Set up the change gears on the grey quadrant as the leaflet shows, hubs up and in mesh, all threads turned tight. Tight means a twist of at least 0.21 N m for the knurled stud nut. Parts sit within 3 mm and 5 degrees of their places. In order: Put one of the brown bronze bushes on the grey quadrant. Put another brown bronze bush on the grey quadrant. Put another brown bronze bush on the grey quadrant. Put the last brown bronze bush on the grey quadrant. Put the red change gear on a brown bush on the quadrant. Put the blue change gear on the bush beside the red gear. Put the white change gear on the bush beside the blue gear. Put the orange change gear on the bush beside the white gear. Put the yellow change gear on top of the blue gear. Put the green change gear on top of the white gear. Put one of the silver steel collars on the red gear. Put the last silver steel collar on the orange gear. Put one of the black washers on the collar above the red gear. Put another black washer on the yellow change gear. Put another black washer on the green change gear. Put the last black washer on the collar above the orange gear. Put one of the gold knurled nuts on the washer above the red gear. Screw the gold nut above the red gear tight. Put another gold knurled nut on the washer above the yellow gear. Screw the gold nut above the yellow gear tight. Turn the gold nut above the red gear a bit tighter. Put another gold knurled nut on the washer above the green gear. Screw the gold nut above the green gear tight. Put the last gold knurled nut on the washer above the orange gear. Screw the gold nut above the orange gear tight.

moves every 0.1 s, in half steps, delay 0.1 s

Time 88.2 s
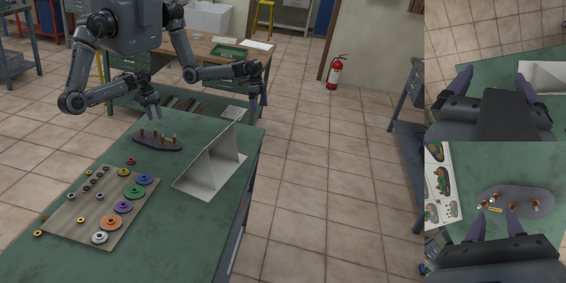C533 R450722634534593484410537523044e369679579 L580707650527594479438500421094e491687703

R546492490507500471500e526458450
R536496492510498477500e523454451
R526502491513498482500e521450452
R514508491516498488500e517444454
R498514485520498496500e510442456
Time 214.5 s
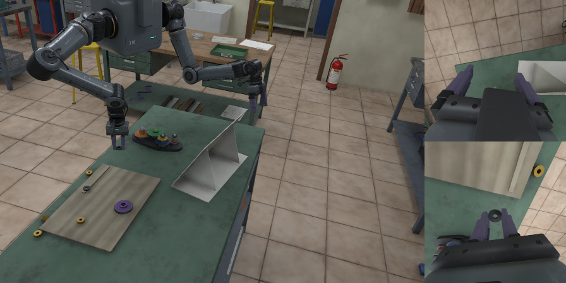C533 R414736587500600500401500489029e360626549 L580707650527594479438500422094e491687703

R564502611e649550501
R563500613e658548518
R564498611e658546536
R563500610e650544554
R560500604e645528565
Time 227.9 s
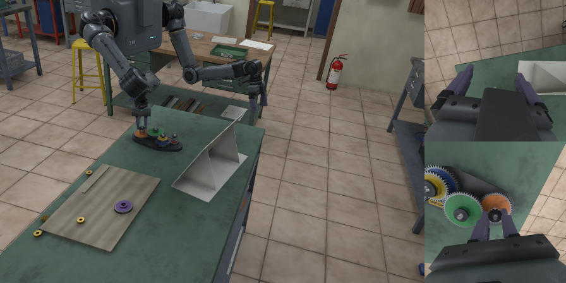C533 R429744645500600500401500489028e434650575 L580707650527594479438500422094e491687703

hold
R500500500500500500513
hold
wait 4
R500498500
R498480496
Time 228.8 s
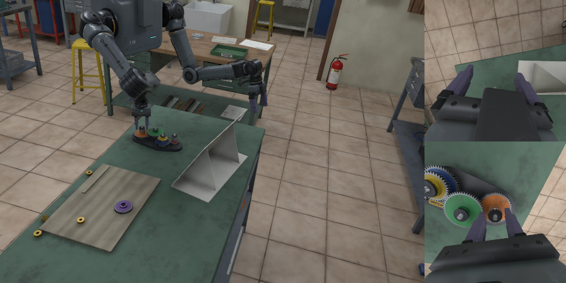C533 R429744645500600500401500489041e434650575 L580707650527594479438500422094e491687703

R498458487500496500500
R489456452500484500500
R477466415500470500500
R467480387499462501500
R463492379499458501500e363432404
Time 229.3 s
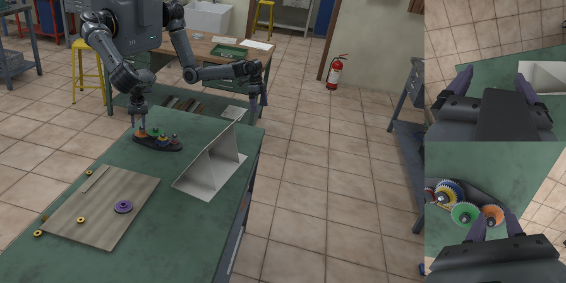C533 R425735631500600500404500473041e427641565 L580707650527594479438500422094e491687703

R458500379500456500500e338432420
R449500382500456500500
R438500386500456500500
R431500391501454501500
R425500395500454500500
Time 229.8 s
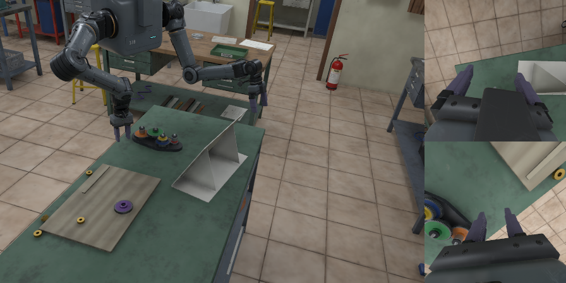C533 R411735598500600500423500437041e382623546 L580707650527594479438500422094e491687703

R424500402500456500500
R424502411500458500500
R427502416500460500500
R434500430500466500500
R447500445500474500500e436496545
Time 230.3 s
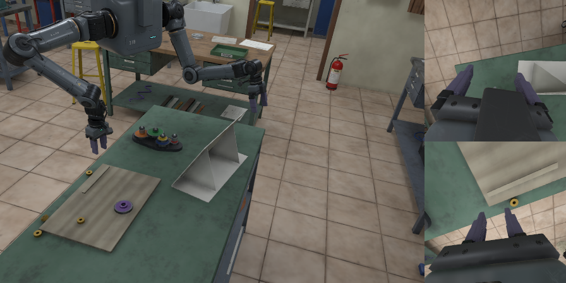C533 R391735573500600501453501412041e337618558 L580707650527594479438500422094e491687703

R462500458499482499500e466490523
R474500469497486500500e481488512
R478500480499490501500e488494511
R488498487500494500500e492494506
R495500493
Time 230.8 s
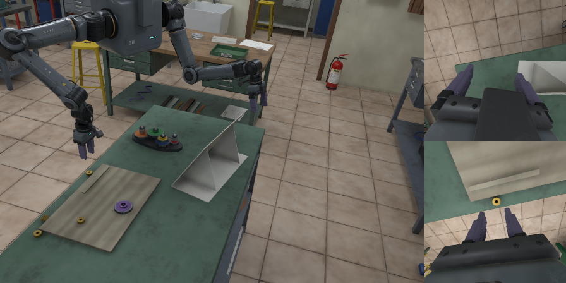C533 R382735564500600500466500406041e326616566 L580707650527594479438500422094e491687703

hold
R500500500
hold
R500502500
R500518500
R500542500
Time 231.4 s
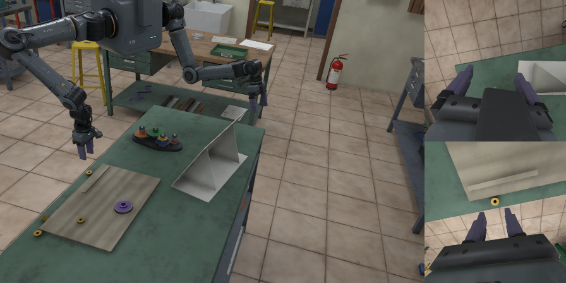C533 R381735564500600500467500406041e326616567 L580707650527594479438500422094e491687703

R500566500
R500582500
R501580501e554536470
R501566501e539536481
R499546501
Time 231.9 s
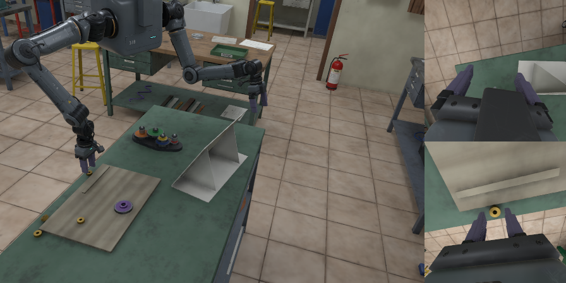C533 R382755564500600501467500406041e338622558 L580707650527594479438500422094e491687703

R500528497497500500460
R499514499
R499504501
hold
hold
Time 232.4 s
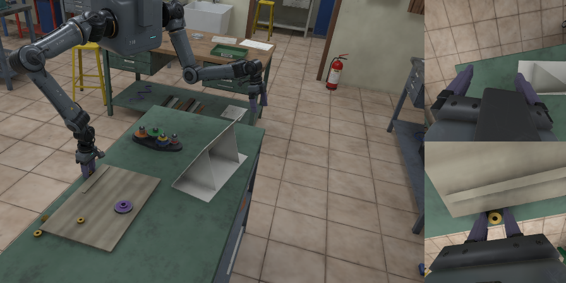C533 R381760564499600499467499406029e342626556 L580707650527594479438500422094e491687703

hold
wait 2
R500476500
R500448500
R499420499
R507402504500494500500
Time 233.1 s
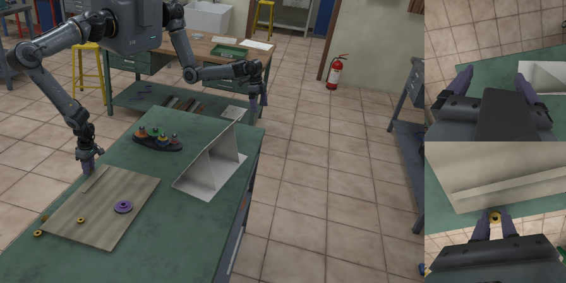C533 R382755564500600499467499406027e338623558 L580707650527594479438500422094e491687703

R534414525500474500500
R565440547501450501500
R589470563501434501500
R599490569500428500500
R599500572500426500500e619542448
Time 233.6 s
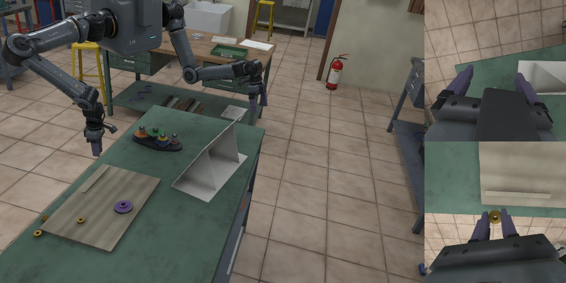C533 R394735573500600499500499400027e337620559 L580707650527594479438500422094e491687703

R599500572501426501500
R600498571500426500500
R598500574501426499500
R598502574503426500500
R598500571500426500500e656524508
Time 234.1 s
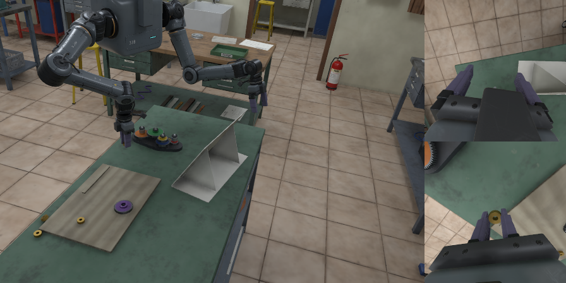C533 R422735593501600500566499425026e373631548 L580707650527594479438500422094e491687703

R598498571500428500500
R599498572500428500500
R598500574500426500500
R596500572500426500500
R592498566500432500500
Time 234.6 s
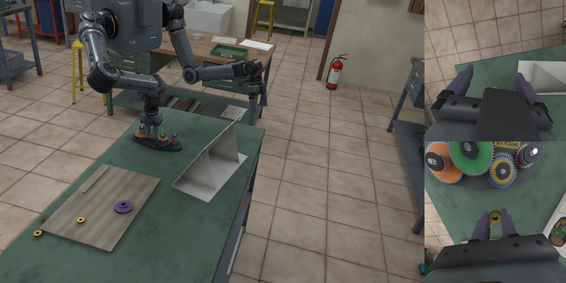C533 R449736613500600500599500487026e414637555 L580707650527594479438500422094e491687703

R581500559500440500500
R565502547501452499500
R549502535501462499500
R534506525500472500500
R525510517500482500500
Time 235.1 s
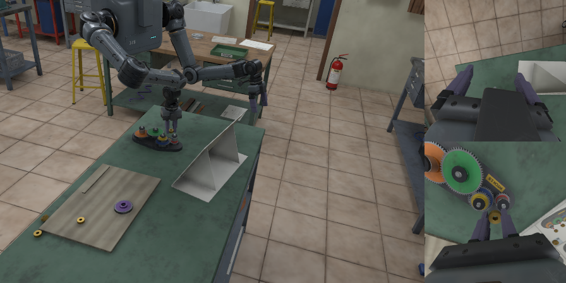C533 R469736628500600500592500539026e436637569 L580707650527594479438500422094e491687703

R513512509500490500500
R504510504
R501506501
hold
R500500500500498500500
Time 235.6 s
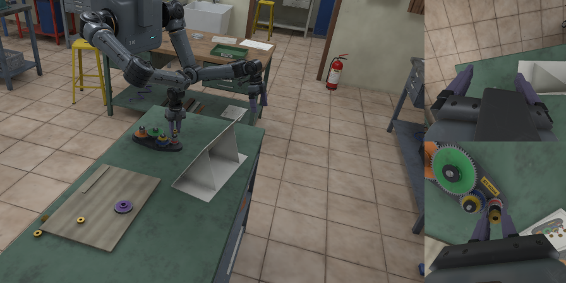C533 R473738631500600500588500547026e439638573 L580707650527594479438500422094e491687703

hold
hold
hold
R500502500500488500500
R500506500500478500500
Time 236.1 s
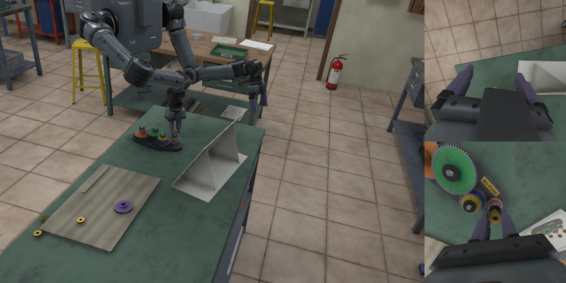C533 R473739631500600500587500549026e439638573 L580707650527594479438500422094e491687703

R500508500500484500500
R500510500
R500510500
R500510500
R500506500
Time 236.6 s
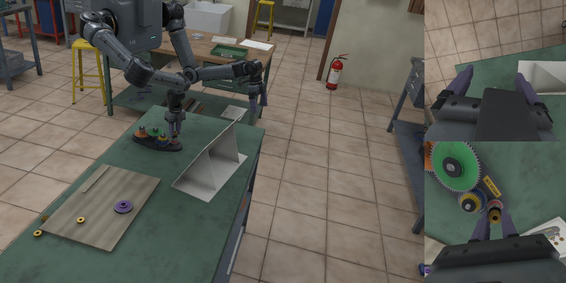C533 R472741631500600500582500557026e440638574 L580707650527594479438500422094e491687703

R500500500
hold
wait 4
R500500500500550500500
R500500500500600500500
R500500500500616500500
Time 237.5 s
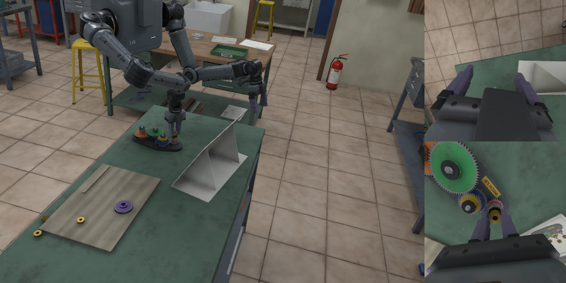C533 R472741631500600500590500544026e439640574 L580707650527594479438500422094e491687703

R500500500500616500500e489518498
R500500500499616499500e496506499
R500500500499616499500e503496500
R500500500500616500500
R500500500499616499500e500500500
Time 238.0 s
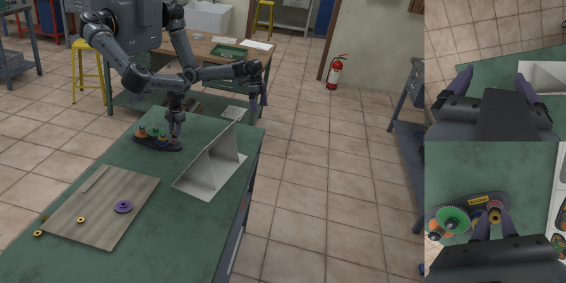C533 R472741631500600500579500439026e437644573 L580707650527594479438500422094e491687703

R500500500499618499500e503496500
R500500500500618500500e504494501
R500500500500616500500e503494500
R500500500500616500500e501498501
R500500500500616500500e500502500
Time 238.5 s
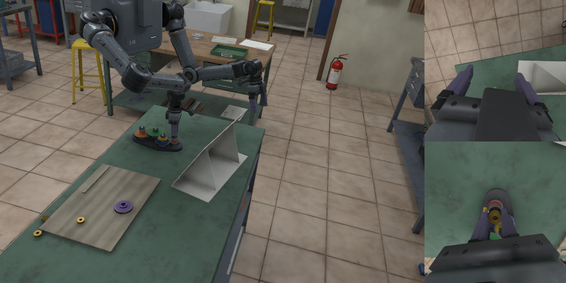C533 R472741631500600500479500402026e437644574 L580707650527594479438500422094e491687703

R500500500500616500500e500502500
R500500500500618500500e499504501
R500500500500618500500e497502500
R500500500500616500500e503494500
R500500500500616500500e500500500
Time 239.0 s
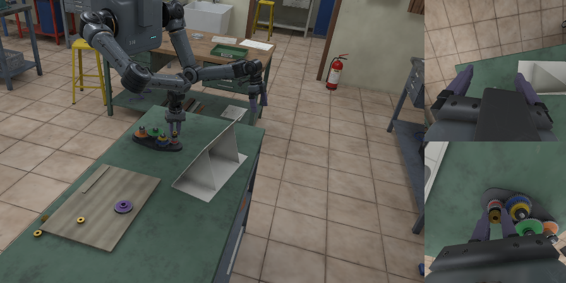C533 R472741631500600500403500476026e436644573 L580707650527594479438500422094e491687703

R500500500500616500500e500500500
R500500500500618500500e497504500
R500500500500616500500e499502499
R500500500500608500510e499502499
R500500500500568500500
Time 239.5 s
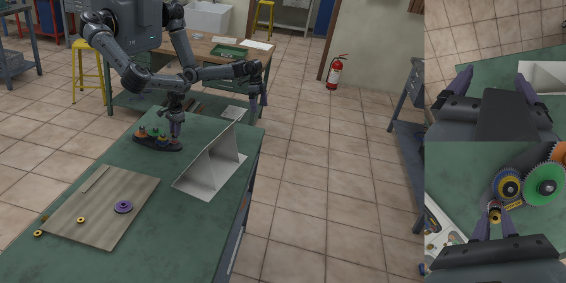C533 R473741631500600500436500577026e436644573 L580707650527594479438500422094e491687703

R500500500500524500500
hold
R500500500500492500500
R500500500500450500500
R500500500500406500500e517472502
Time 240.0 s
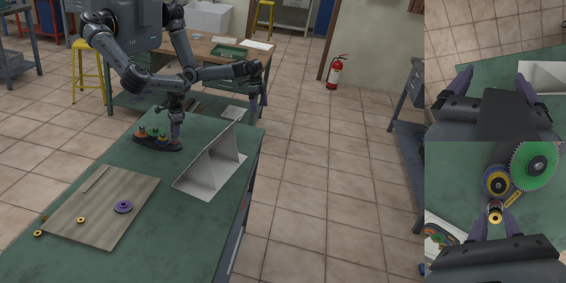C533 R472741631500600500460500592036e436645573 L580707650527594479438500422094e491687703

R500500500500386500500
R500500500500384500500
R500500500500384500500e523464507
R500500500500384500500
R500500500500382500500
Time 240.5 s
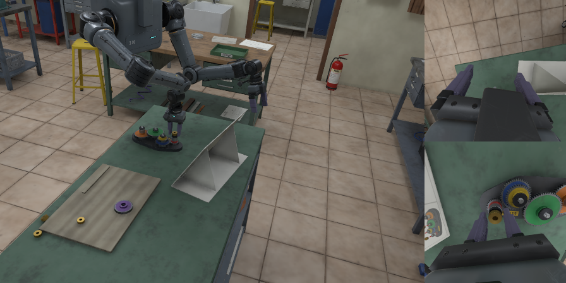C533 R472741631500600500401500514036e441636574 L580707650527594479438500422094e491687703

R500500500500382500500e522462511
R501498499500384500500
R500498500500384500500
R500500500500384500500e522460517
R500500500500384500500
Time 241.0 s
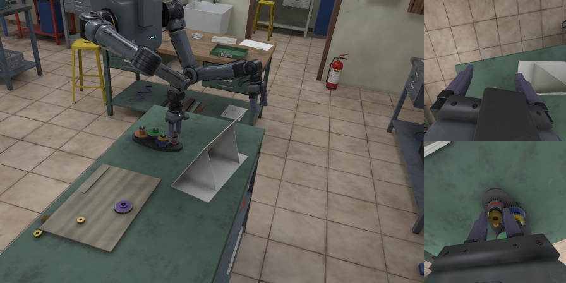C533 R473741630500600499445500416036e447627578 L580707650527594479438500422094e491687703

R500500500500384500500e510480509
R500500500500384500500e504490504
R500500500500384500500e503492503
R501500501500384500500e499502499
R500500500500384500500e499502499
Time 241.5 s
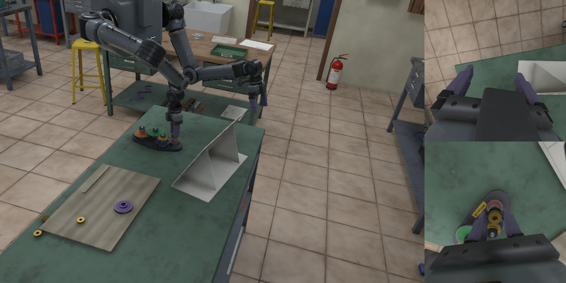C533 R472741631501600500551499414036e451621581 L580707650527594479438500422094e491687703

R499500499500384500500e500498500
R500500500500384500500e499502499
R500500500500382500500e499502499
R500500500500382500500e503492503
R500500500500392500463
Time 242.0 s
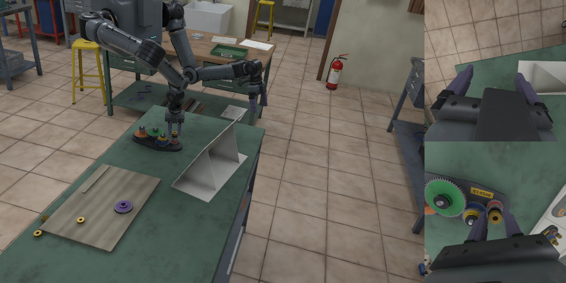C533 R472741631501600500600499509036e450621581 L580707650527594479438500422094e491687703

R500500500500434500500
hold
R500500500500496500500
hold
hold
